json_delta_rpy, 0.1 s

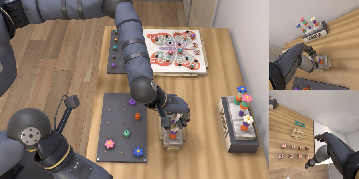R 587 -186 243, 0 0 -100, 100 0 0, 96, tips 15 -12 123, 21 106 124, 4 106 125, -13 107 122, -28 104 102. L 648 181 70, 0 0 -100, -67 -74 0, 23, tips 15 -27 124, 24 -66 125, 6 -65 125, -10 -43 56, -22 -42 50. Camera 782 -426 890, -28 62 -73, 91 41 0

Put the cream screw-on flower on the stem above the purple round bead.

{"left": {"position": {"x": 0.3, "y": -0.4, "z": -0.1}, "rotation": {"roll": -0.1, "pitch": -0.2, "yaw": -11.8}, "grip": 0.09}}
